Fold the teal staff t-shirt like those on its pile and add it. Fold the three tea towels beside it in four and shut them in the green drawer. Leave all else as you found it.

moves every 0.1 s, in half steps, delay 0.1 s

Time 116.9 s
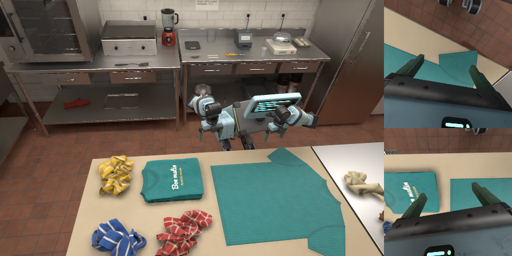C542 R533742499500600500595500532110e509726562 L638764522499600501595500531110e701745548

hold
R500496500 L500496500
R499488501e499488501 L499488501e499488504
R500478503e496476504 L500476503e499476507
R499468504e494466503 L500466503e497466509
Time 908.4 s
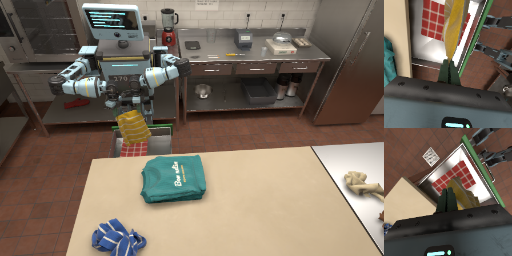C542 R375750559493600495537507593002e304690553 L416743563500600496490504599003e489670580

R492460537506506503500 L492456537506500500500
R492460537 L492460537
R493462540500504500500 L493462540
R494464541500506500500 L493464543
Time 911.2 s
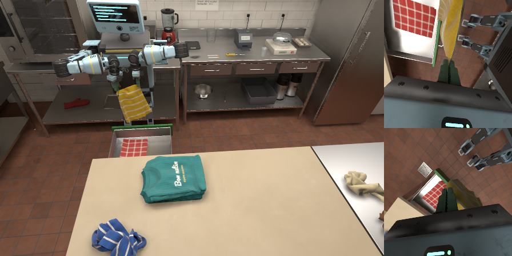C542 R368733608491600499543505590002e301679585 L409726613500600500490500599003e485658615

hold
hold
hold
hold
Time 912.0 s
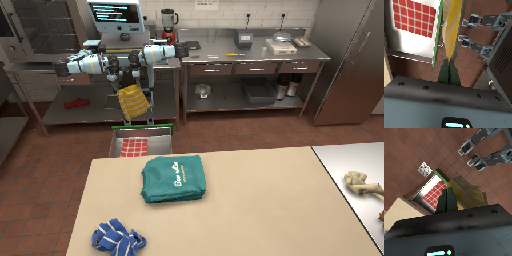C542 R368733608491600499543505590002e301679585 L409726613500600500490500599003e485658615

hold
hold
hold
hold
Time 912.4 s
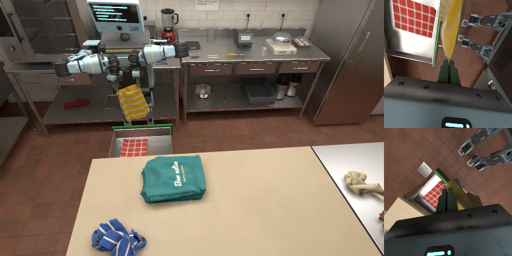C542 R368733608491600499543505590002e301679585 L409726613500600500490500599003e485658615

hold
hold
hold
hold
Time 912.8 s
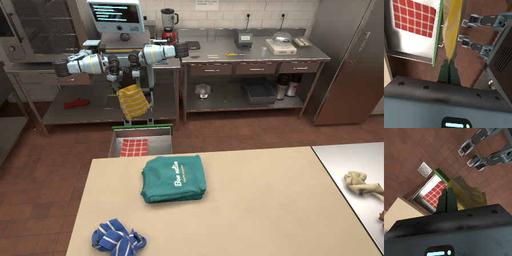C542 R368733608491600499543505590002e301679585 L409726613500600500490500599003e485658615

hold
hold
hold
hold
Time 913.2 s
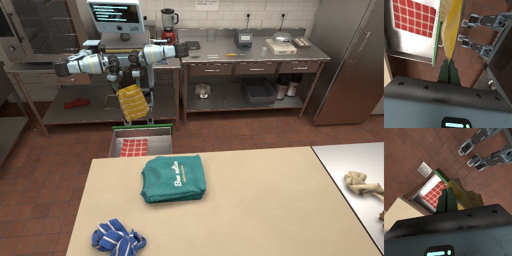C542 R368733608491600499543505590002e301679585 L409726613500600500490500599003e485658615

hold
hold
hold
hold
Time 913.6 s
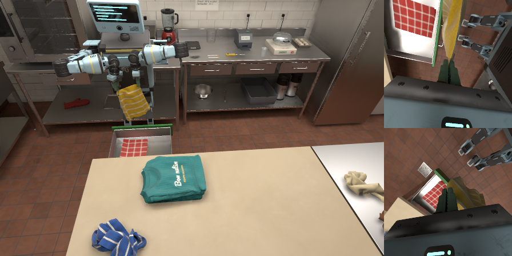C542 R368733608491600499543505590002e301679585 L409726613500600500490500599003e485658615

hold
hold
hold
hold
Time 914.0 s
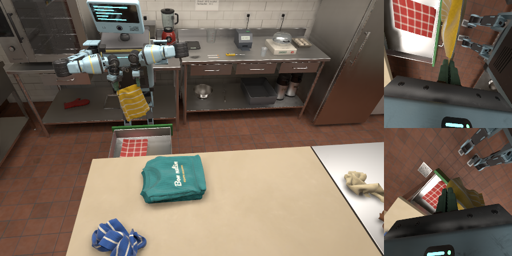C542 R368733608491600499543505590002e301679585 L409726613500600500490500599003e485658615

hold
hold
hold
hold
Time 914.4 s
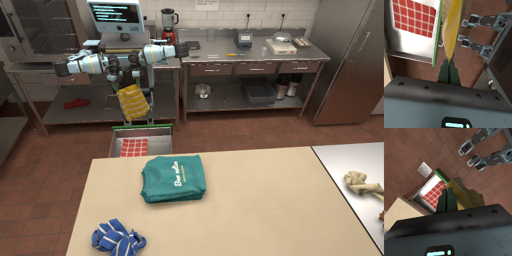C542 R368733608491600499543505590002e301679585 L409726613500600500490500599003e485658615

hold
hold
hold
hold
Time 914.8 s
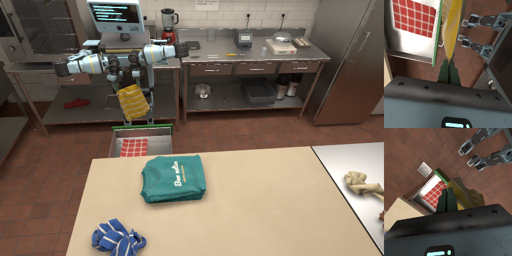C542 R368733608491600499543505590002e301679585 L409726613500600500490500599003e485658615

hold
hold
hold
hold
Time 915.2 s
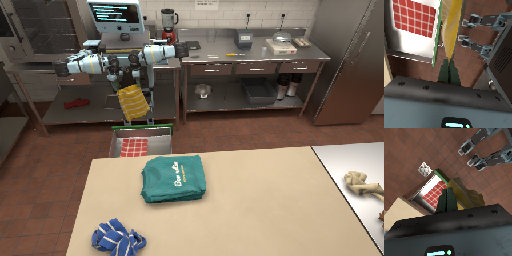C542 R368733608491600499543505590002e301679585 L409726613500600500490500599003e485658615

hold
hold
R500510503 L499510501
R499522504 L499522504
R497534506 L497534506
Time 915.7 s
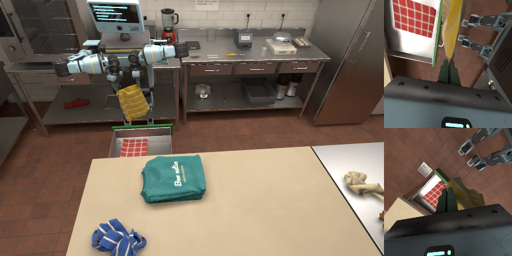C542 R368734609491600499543505590002e301680585 L409727613500600500490500599003e485659615

R497540506 L497542506
R497544506 L499546504
R497546503 L497546503
R497546503 L496548502
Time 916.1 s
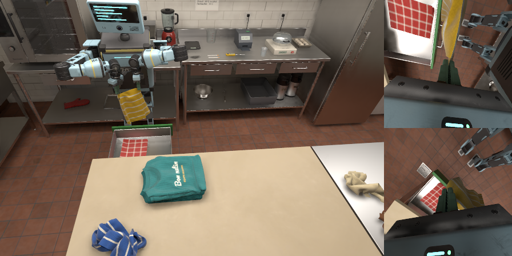C542 R368742610491600499543505590002e301685584 L409735614500600500490500599003e483663612

R497544500 L497546500e490520488
R498540490501500499500 L498544490e494520489
R499534480500498497500 L499540480e498520490
R502530469 L502534469
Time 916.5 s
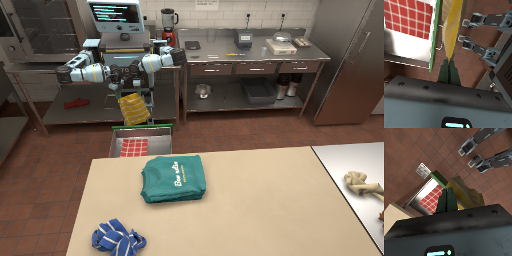C542 R367752609491600499543505590002e301691584 L408746614500600500490500599003e481668609

R503524462500498500500 L503524462
R505520460501498499500 L505522460
R506518459500498497500 L506522459
R505522460499498499500 L506526462
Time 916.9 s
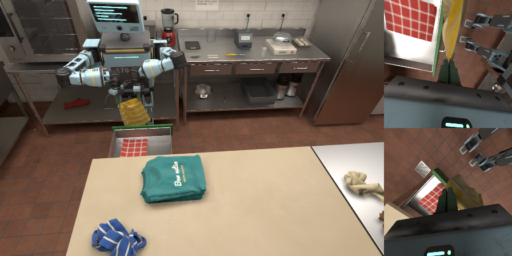C542 R368758602492600499542504591002e298695585 L409752606500600500490500599003e481673608

R505526463500496500500 L508528463
R506526467501494499500 L508532466
R509528470500494497500 L506534470
R508530472500494497500 L505538474
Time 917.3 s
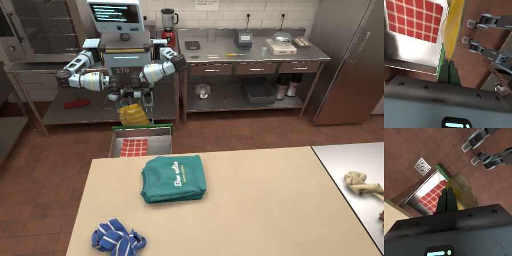C542 R369763593493600500539503592002e298698585 L410759598500600500490500599003e482678607

R506530476500492497500 L506538476
R506532476499492499500e506508500 L506540476
R505532477500492500500 L505540474
R505532477501494499500 L505540477
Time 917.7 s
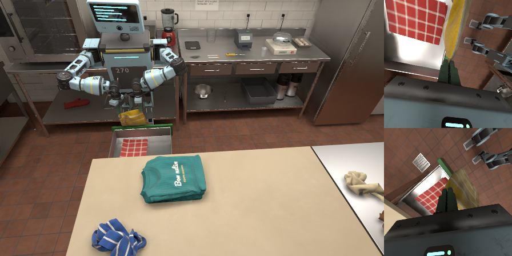C542 R370770588495600499534503594002e299701585 L411767592500600500490500599003e482683606

R507534479500494497500 L507540479
R508534477500492497500 L505542477e494520494
R507534479500492497500 L505542477e491520495
R505536477499492499500 L505540477e493522496
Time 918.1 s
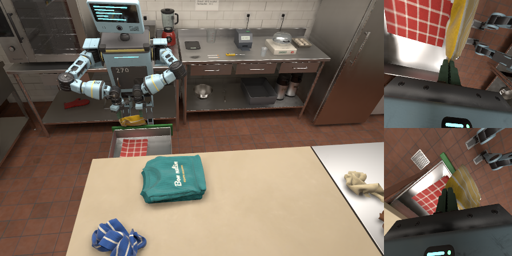C542 R372778583496600499528502596002e300705585 L413777587500600500490500599003e480689604

R505538477499492499500 L505540477497500500500
R505540480497492497500 L505542480
R505538480497492497500 L505542480497500500500
R505540480497492497500 L504542479494500500500
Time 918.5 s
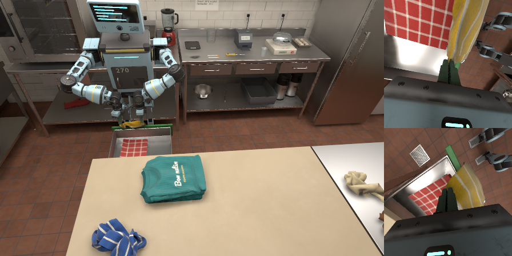C542 R373786578498600498522502597002e301709586 L414786582500600499490501599003e478694604

R505540480497492497500 L504542479
R505542480497492497500 L505542477497500500500
R505540477497492497500 L504542479497500500500
R506540476496492499500 L505540477496500499500
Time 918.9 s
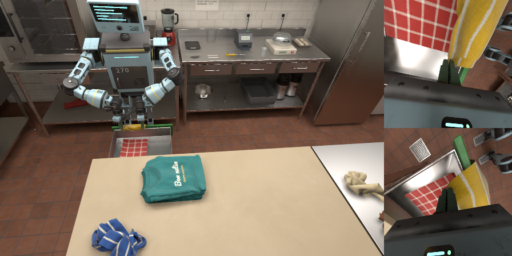C542 R374796573500600496517504599002e303714586 L415796577500600496490504599003e476700603

R506538476494492500500 L505540474494500500500
R505538474493492499500e518512501 L505540474494500500500
R506538470493492499500 L506538473493500499500
R506536470493492499500 L505536472492500500500
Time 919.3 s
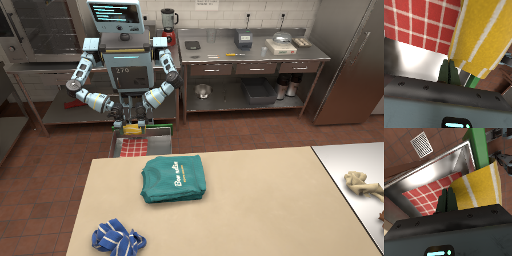C542 R375805568501600492511508599002e307718587 L416805572501600493490507599003e474707603

R506536473492492500500 L503536470492500500500
R505530477492492500500 L504530476493500499500
R502520483 L504520482
R503510491499498499500 L501508490497500500500
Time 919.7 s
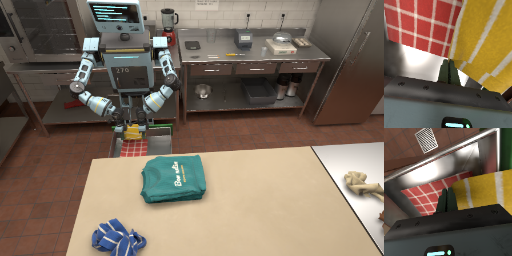C542 R376812562501599487505513599002e311722588 L417812566501599487490513599003e471712603

R503502497500498500500 L500502497
hold
hold
hold
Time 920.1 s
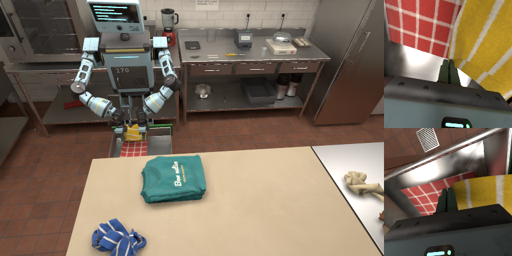C542 R376813560501599486503514599002e312722588 L417814565501599486490514598003e470713603

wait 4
B505500500
B518500500
R500502497 B534500500
B546500500
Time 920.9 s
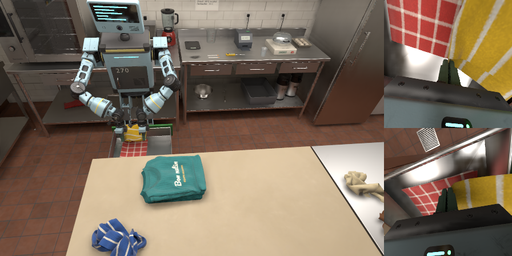C542 R376813558501599486503514599002e312722585 L418813563501599486490515598003e470713600

B550500500
B546500500
B534500500
B518500500
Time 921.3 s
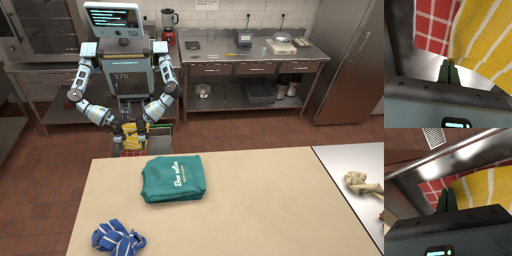C542 R379814536501599487503513599002e314722564 L420814541501599486490514599003e473713580

hold
hold
hold
hold
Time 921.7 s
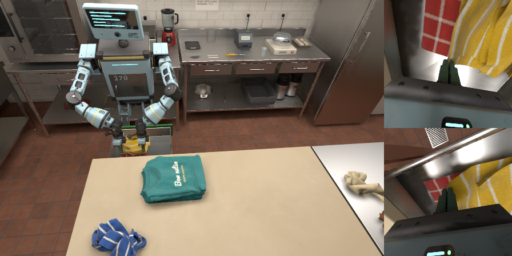C542 R379813533501599486503514599002e315722560 L421813537501599486490514598003e473713575

hold
hold
hold
hold
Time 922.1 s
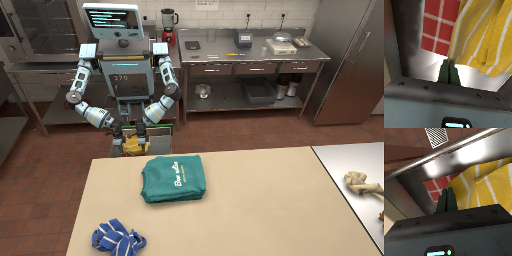C542 R379813532501599486503514599002e315722560 L421814537501599486490514598003e473713575

hold
R500492506 L500492506
R498484514503502500500 L498482514503500500500
R496474521 L496472521
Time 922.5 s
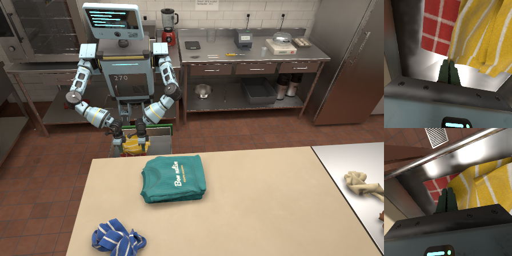C542 R379813533501599486503514599002e315722560 L421813537501599486490514598003e474712575

R495468526503502500500 L496468527504500501500
R494466527504502501500 L497464530
R495466528506502500500 L495464528506500500500
R497466530506504500500 L495464528506498500500
